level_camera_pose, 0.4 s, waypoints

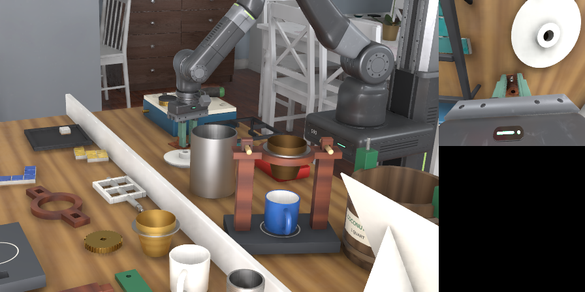R -68 602 1667, 0 100 0, -78 0 -63, 23. Base. Camera 1403, 1 34 94, 100 -4 0
R483651667500600500422500437023 B500500500

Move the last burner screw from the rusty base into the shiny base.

R483651667500600500422500437000
